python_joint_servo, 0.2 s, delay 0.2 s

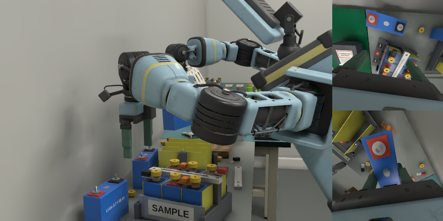R joints 141 33 -101 87 -71 92 -23, 556 -182 197, -5 1 -100, 97 -25 -6, 51. L joints 133 72 -84 108 99 -105 37, 458 403 204, 0 0 -100, 0 -100 0, 110. Torso joints 330. Base. Camera -34 1432 511, 37 -91 -18, -93 -37 -2
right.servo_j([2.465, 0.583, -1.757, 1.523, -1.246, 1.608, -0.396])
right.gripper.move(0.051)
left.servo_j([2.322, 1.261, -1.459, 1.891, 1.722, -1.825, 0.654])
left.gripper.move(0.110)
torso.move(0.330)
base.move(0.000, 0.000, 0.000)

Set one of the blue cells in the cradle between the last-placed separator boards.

right.servo_j([2.523, 0.597, -1.751, 1.677, -1.164, 1.574, 0.042])
right.gripper.move(0.041)
left.servo_j([2.321, 1.264, -1.459, 1.895, 1.722, -1.824, 0.655])
